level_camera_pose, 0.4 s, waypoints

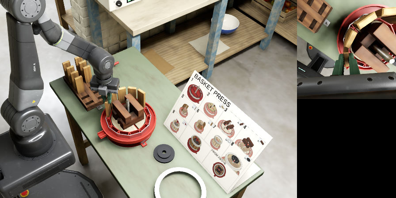R -163 1043 917, 0 100 0, 99 0 -17, 11. Base. Camera 1210, 1 75 66, 100 -1 0
R459761479500600500599500483011 B500500500

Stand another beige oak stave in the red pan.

R459761479499600500598501482024
